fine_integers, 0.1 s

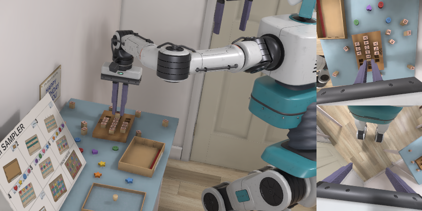R 372 20 294, 0 0 -100, 0 100 0, 128. L 349 515 53, 0 0 -100, 69 73 0, 16. Base. Camera -838 1317 817, 69 -57 -45, -58 -80 12
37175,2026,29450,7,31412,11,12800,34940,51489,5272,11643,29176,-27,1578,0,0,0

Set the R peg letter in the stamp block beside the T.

37173,2029,29446,6,31414,11,12800,34940,51487,4872,11617,29190,-7,0,-7,-6,1
